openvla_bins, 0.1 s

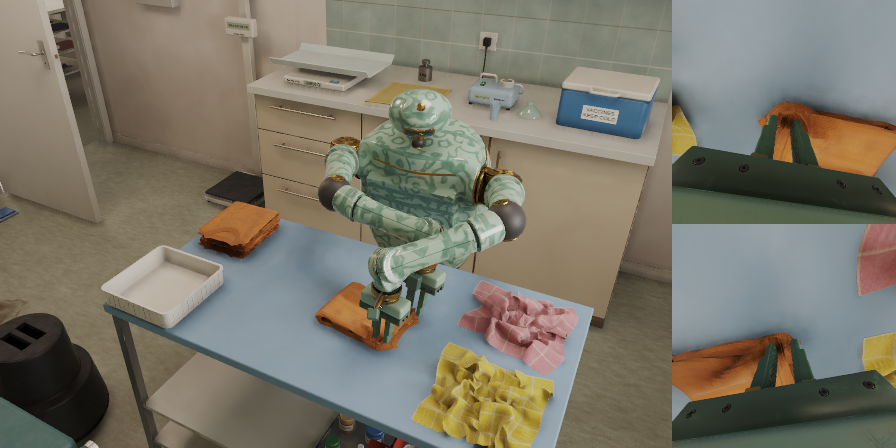R 200 214 1494, -10 89 44, 79 34 -50, 20. L 110 264 1405, -3 83 55, -80 -35 49, 20. Base. Camera 1001, -2 -85 -52

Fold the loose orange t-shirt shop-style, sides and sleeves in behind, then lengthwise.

130 128 126 126 129 125 46 130 128 126 127 130 125 46 128 128 128
